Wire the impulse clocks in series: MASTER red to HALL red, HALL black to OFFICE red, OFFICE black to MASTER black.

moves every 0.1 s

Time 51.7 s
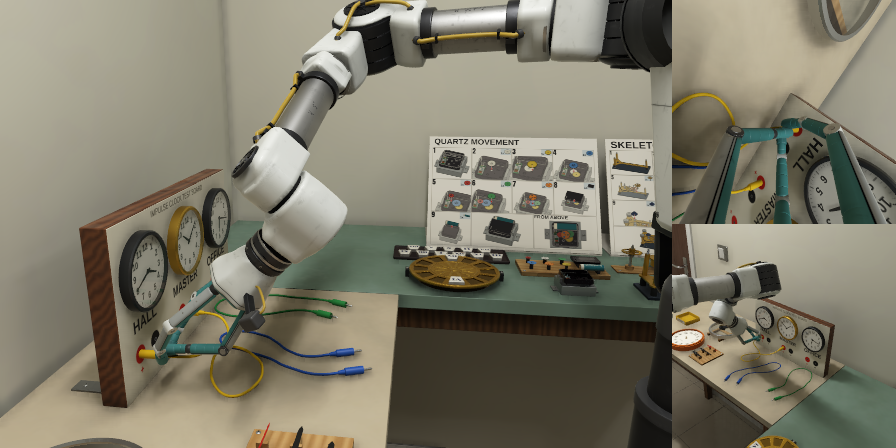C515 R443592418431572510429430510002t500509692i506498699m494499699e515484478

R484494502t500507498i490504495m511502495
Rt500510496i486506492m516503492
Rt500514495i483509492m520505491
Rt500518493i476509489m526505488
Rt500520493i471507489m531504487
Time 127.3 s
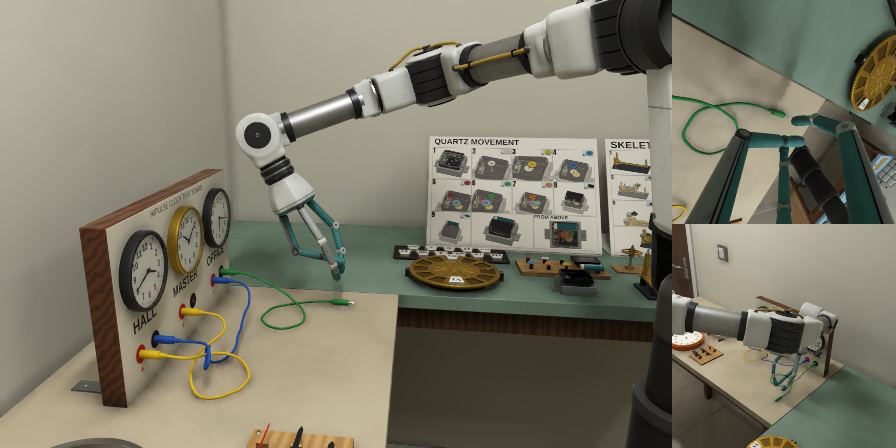C515 R500590491546588491586453482032t500528681i517510699m483510699e550499518

R495512500
R494522501
R493528501500501501500
R496528501
R498525500
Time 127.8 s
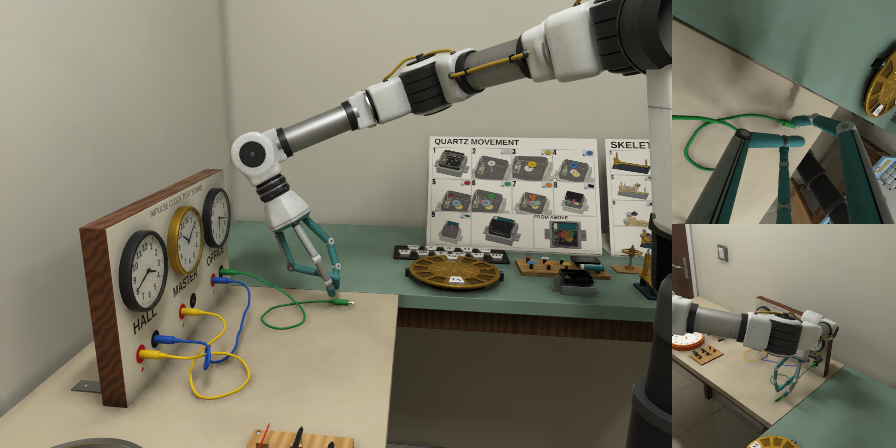C515 R498599492546588490586453482032t500528681i517510699m483510699e547503515

R500518499
R500512499500500500500
R501506499
hold
R501500499
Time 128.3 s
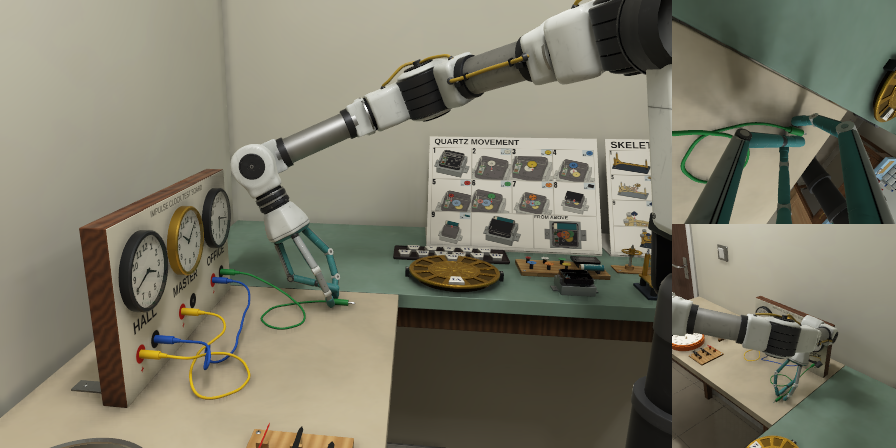C515 R497604492546588490586453482032t500528681i517510699m483510699e546506513

hold
hold
hold
R501498499
R501497499
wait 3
Ri488494500m511493500
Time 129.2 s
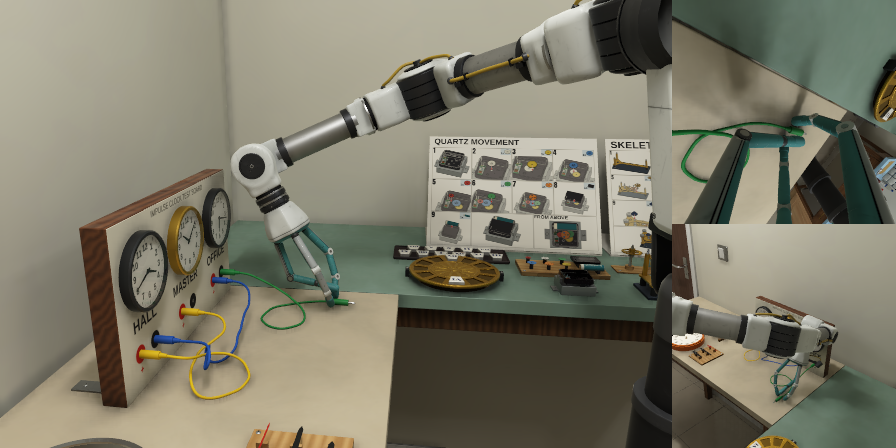C515 R497604492546588490586453482032t500528681i517509699m483510699e546506513

Ri486492499m514492498
hold
Ri493496498m508495498
Ri489494496m511494496
Ri485493494m515493495
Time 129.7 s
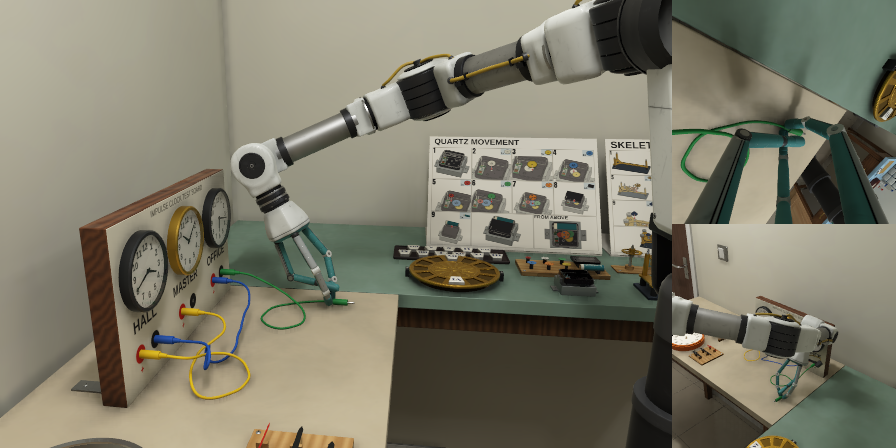C515 R497603492546588490586453482016t500528681i507503699m493502699e546506513

Ri481492492m519492493
Ri478492491m521493492
Ri477494490m523494491
Ri475496489m524496489
hold
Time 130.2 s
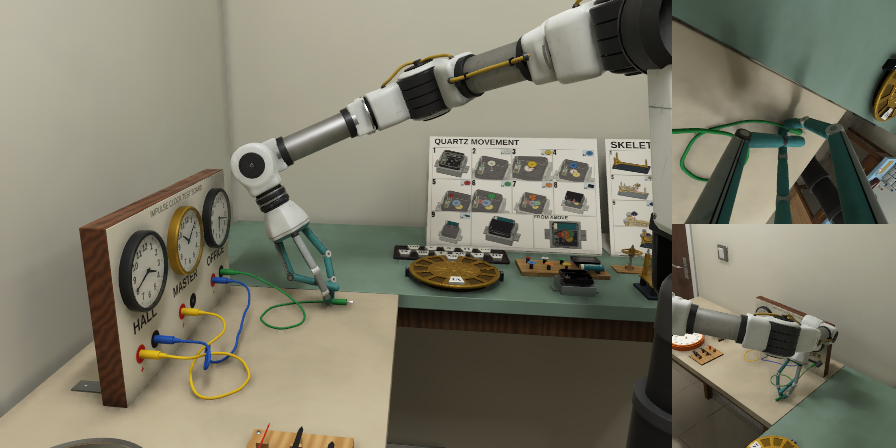C515 R497603492546588490586453482014t500528681i507501699m494501699e546506513

hold
R501494499
R501487499
R501473499
R501462499
